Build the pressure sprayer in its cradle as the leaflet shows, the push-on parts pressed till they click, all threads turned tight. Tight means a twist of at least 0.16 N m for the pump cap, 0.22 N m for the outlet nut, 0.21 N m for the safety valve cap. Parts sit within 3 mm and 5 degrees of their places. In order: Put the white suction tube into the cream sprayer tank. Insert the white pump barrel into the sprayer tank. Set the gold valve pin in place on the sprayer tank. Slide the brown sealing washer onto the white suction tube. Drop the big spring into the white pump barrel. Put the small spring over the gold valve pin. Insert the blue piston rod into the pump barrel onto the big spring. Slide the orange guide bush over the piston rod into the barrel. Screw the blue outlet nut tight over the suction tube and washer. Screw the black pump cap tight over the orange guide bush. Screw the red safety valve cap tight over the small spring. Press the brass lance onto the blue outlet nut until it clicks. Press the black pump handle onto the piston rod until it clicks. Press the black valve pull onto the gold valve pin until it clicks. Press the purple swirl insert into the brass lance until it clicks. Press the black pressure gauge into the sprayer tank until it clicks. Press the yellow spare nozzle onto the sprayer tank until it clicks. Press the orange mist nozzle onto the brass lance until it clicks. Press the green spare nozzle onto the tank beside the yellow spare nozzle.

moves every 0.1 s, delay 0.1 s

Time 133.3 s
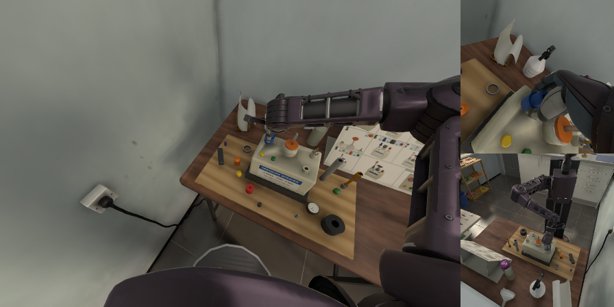C553 R530604346499600500556500583026t512519604i521558605m505558605r492533549l482533544e571532296

R499500499499556499500t504518495m500491497r500501499l500501499e433467517
R499499499500556499500e437479513
R499499499500556500500e446492510
R499500499499552500500e452499507
R498499499499534500500i498491498r499501499l500501500
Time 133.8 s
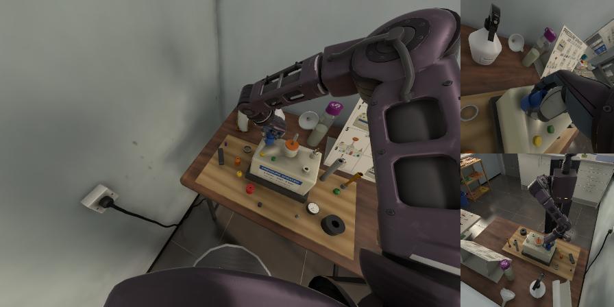C553 R531604346500600501599500515026t513519604i521558605m505558605r492534548l482534543e548523301

R498499499
hold
hold
Rt501513497i499493498m500494498r500501500
Rt500504499i500498499m500498499r500501500
Rt500499500i500501500m500501500r500499500
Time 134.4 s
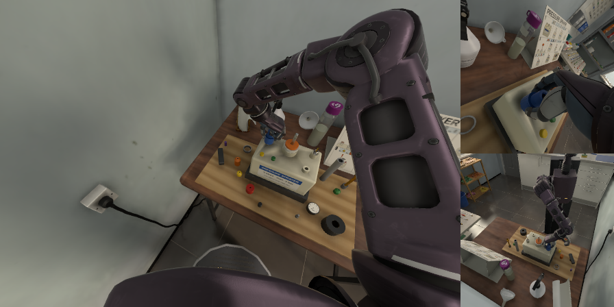C553 R530604346500600500600500494028t514518604i521559605m505559605r491535547l482535543e540523302

R499499499501497501500t500497500i500503500m500503500r500499500
R499499499501481500500t500496500i500504500m500504500e505488495
R499499499500462500500e517484492
R499499498500449500500t500499500i500502500m500503500r500500501l500500501e533489491
R499499499500446500500t499500500r500500503l500498502e549500490
R500500499501446500500l500498505e552504488
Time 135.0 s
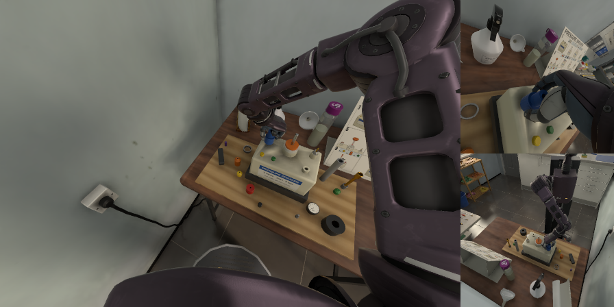C553 R530604346500600500594500534036t514515604i521563605m505563606r491534548l482535543e547519300

R499500499500446500500m501500500r500499505l500499503e557512485
R498499499500446500500e562524482
R499499500501447500500r500500504l501500501e564534478
R500499500501447501500r500500502e554529476
R500500500501447500500l500500501e543522476
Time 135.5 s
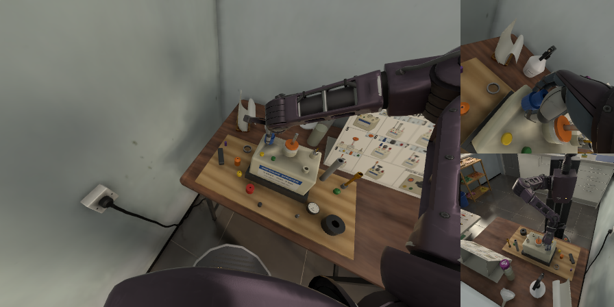C553 R530604346500600500532500595036t513515604i520564605m505564606r492533554l482533547e574527293

R499500499500448500500r500500501l500500501
R499501499500451500500l500500501
R500499500500457501500l500500501
R500499501501462500500l500500501e505503496
R499498502501466500500e511523496
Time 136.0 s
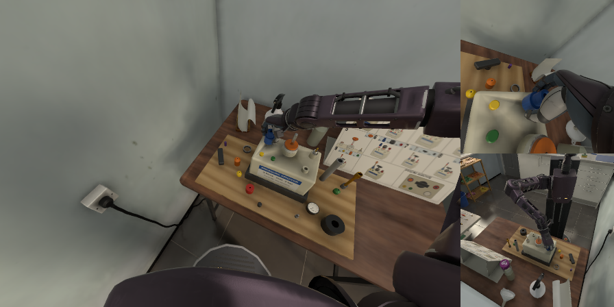C553 R530604346500600500446500584036t513515604i520564605m506564606r492534555l482533549e586531285

R499500500501472500500
R500500499l501500501
R499500499500494500500
hold
R499499499
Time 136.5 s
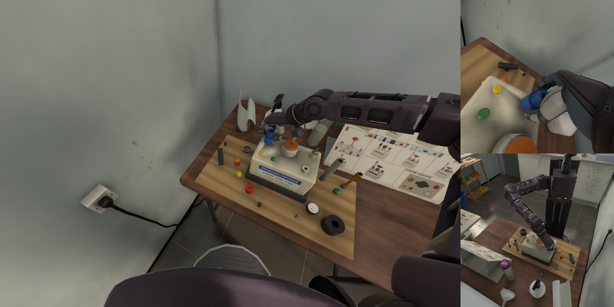C553 R530604346499600500423499564036t513515604i520564605m506564606r492534555l482533550e589538284

hold
hold
hold
Rt500505500i499495500m500494500
R498500500
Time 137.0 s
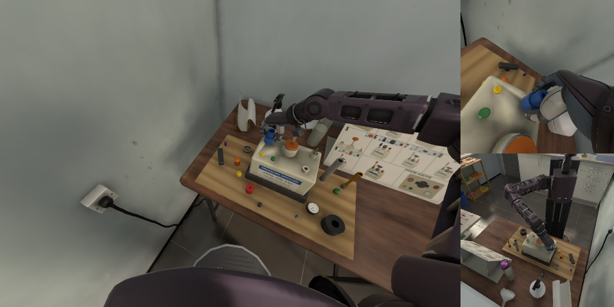C553 R530604346500600500423500564034t513516604i520563605m506563606r492534555l482533550e589538284

Ri500495500m500494500
Rt500501500i500499500m500498499
Rt501516496i499493498m499492497r500500499l500500499
R499500499500502499500t503532489i498485496m499485494r500500497l500500498
R499500499500514499500t505541481i498480493m499480491e499491499
R499500499500527499500t505539481l500500498e500492498
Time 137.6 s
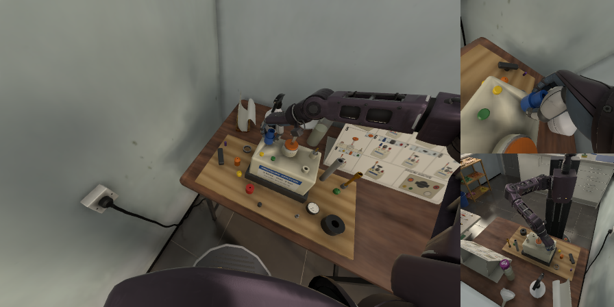C553 R530604346500600500425500566026t512520604i520559605m505558605r492534554l482533549e588538284

R498500498500536500500t505540480i497479492m499479490r500500498l501500498e503505498
R499500499500544500500r500500498e501515502
R499500500501550501500t506539481r500500498l500500498
R500500501501545500500
R499500501501534500500i498478493r500500498l500500498
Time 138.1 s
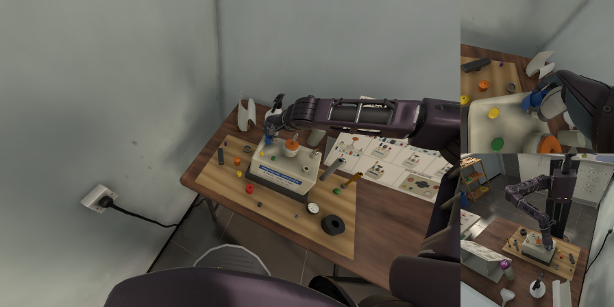C553 R530604346500600500487500599024t513521604i519558605m500557605r492533551l482533546e587541286

R499501500500527500500
R499501500500524500500t503532486i498482494m504483493r500501498l500501498
R499501500500524500500t502532486i497483494m504484493r500501498e486496511
R499501499500523500500t503536483i497481493m503482492e480487513
R498502499500524500500t504539480i497479492m501480490r500501499l500501499e478481513
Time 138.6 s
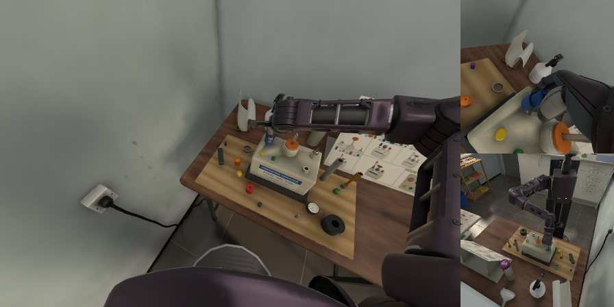C553 R530604347500600501525499597025t512520604i520558605m503558605r492534548l482534543e582541290

R499501499500524500500e475480513
R499501499500524500500m501479490e473479512
R500501499499524500500m502478490r499501499e471478511
R500501499499524500500e470479510
R499499499500495500500e505503498
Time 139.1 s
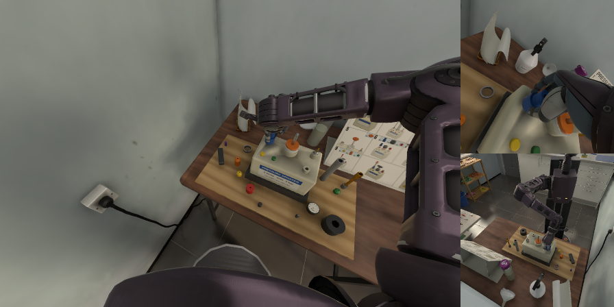C553 R530605346500600500563500577023t508521604i521557605m498557605r491536547l482535543e568530297

Rt509538481i496479492m506478489r500501500e517511494
R500499499501488500500
hold
Ri495477491m504480490
R498500500500501500500
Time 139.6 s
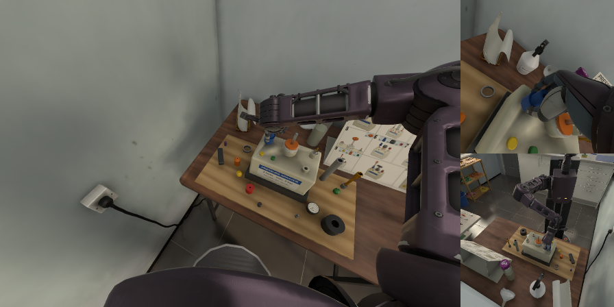C553 R530604346500600501554499584024t512521604i521558605m501557605r491536547l482535543e572532296

R499500500499505500500e494495502
R500500499499509500500e488491504
R499500499499511500500e483487505
R499501500499513500500i500478492m501480491e481486505
R499501499499516500500e476485506
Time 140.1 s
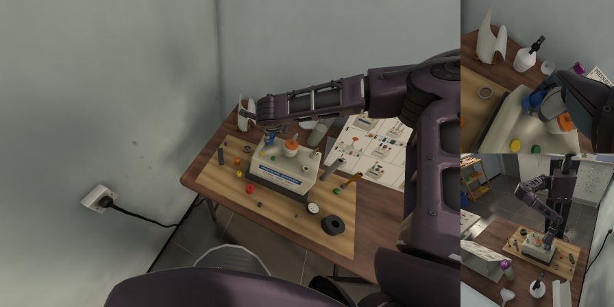C553 R530605347500600500562500578025t510521604i517559605m504558605r491536547l482535543e568530297

R499502499500519500500e473485506
R498502499500516499500
R498501499500512499500e484493503
R499501499500509500500
R499501499500508500500t514538481i498478492
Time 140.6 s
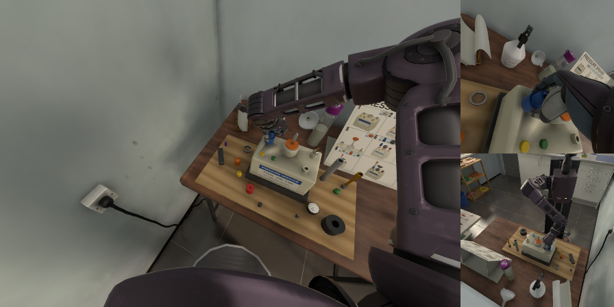C553 R530605347501600500580499560024t505521603i519558605m508559605r491536547l482535543e557523299

R499501499500508500500
R499501498499508500500
R499501499499508501500t516539481
R499501499500509500500t517539480
R499501499500509500500e492500502
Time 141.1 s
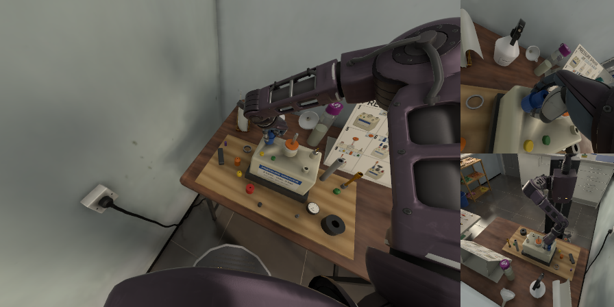C553 R530605347500600500587500549024t505521603i522556605m509559605r491536547l482535543e555524300

R499499499500497500500t519539479i495479491m496478490
hold
hold
Rt518541479i498479492
hold
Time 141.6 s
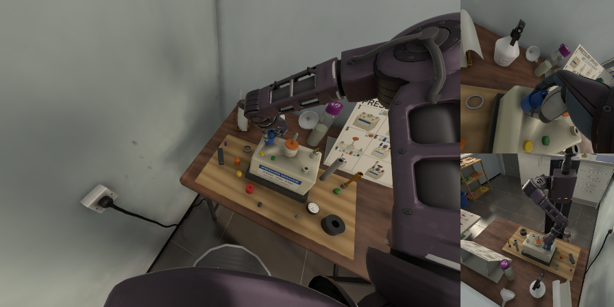C553 R530604347501600500585500552025t508520604i519557605m508559605r491536547l482535543e555523300

Rt511523493i499489497m497489496
R498500500t499500500i499500500m500499500
Rt499498500i499502500m500502500
Rt500496500i499504500m501504500
Rt503489500i499511500m500510500r500500501l500500501
Rt505477499i499525499m500522499r500500503l501498502
R499493499500496500500t504480500i500521500r500499504l501498504
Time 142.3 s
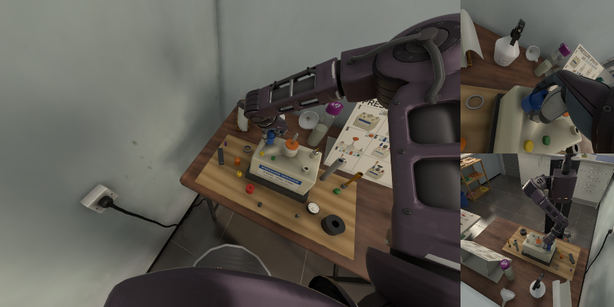C553 R530605347500600500586500552036t507515604i519563605m508564605r491536547l482535543e555523300

R499483499500489500500t503488500i501512500m499512500r500498506l500499503e503482492
R499474499500482500500i501502500m498503500l500500502e508475487
R499470499500479499500t501500500r500500502l500500503e512474484
R499464499500483500500m498500500r500500502l500500502e515478483
R499454499500491500500m499500500e511474481
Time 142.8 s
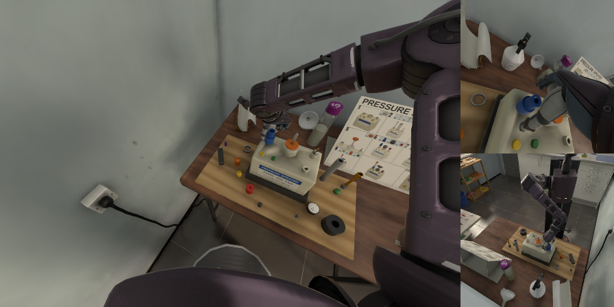C553 R530597347501600500574500567075t512495604i520583605m506583605r492534554l482533547e558516296

R502446495500493500500l500500501e514472476
R507445488500488500500e523472469
R516460476500482500500e539482463
R526483464500479500500l501500501e553497461
R532507457500478500500
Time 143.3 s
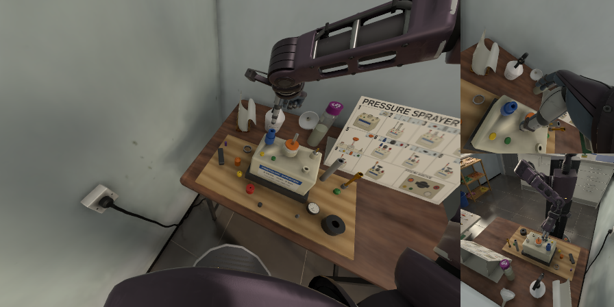C553 R535573341500600500555499583074t512496604i520583605m505583605r492534555l482533549e574504279

R532521455499478500500
R530528456499478500500e559538460
R528530457499479500500e560555456
R529531458500479500500e557568448
R531531458500479500500e549573437
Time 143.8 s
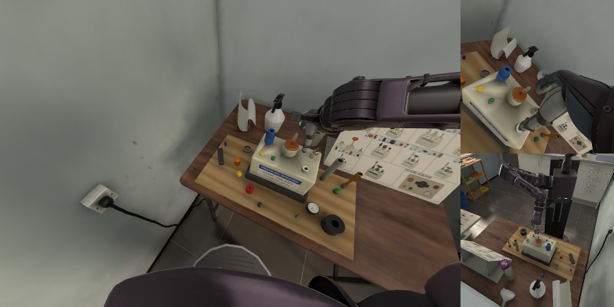C553 R550584320500600500521500598074t512496604i520583605m505583605r492534555l482533550e602524258

R531530458500479500500e535568428
R530531458499479500500e523563422
R529531457500479500500e510557418
R530531457500479500500e497547418
R531531458500479499500e488536422
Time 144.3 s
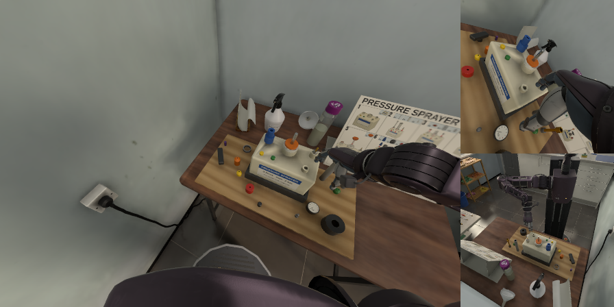C553 R564599300500600500486500599074t512496604i520583605m505583605r492534555l482533550e611553222

R531533459499478499500e482527433
R527536463500478500500
R523542468500478500500
R518546476500479499500
R512545485500481499500e504488507
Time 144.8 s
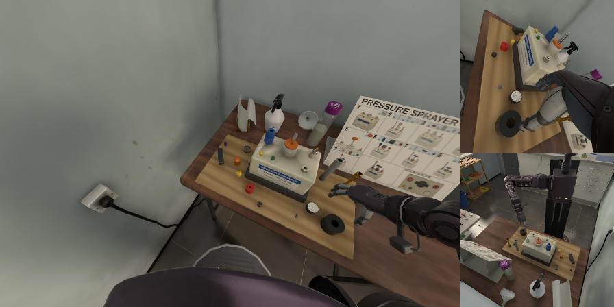C553 R577617282499600500453499588074t512496604i520583605m505583605r492534555l482533550e604560199

R506535493500486499500e507489515
R502519498e505494512
Re502497504
hold
hold
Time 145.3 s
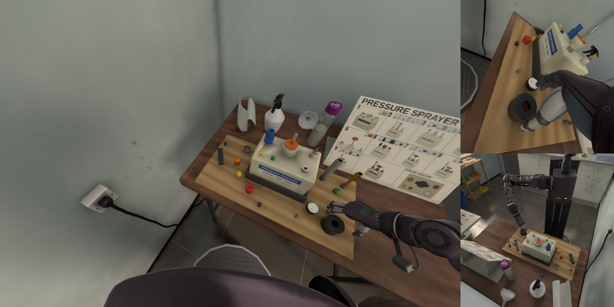C553 R580628279500600500440500580074t512496604i520583605m505583605r492534555l482533550e606557203

R499511503499499500500
R500521504e507496521
R501527504e509492525
R500524502500499499500e507493523
R499516501
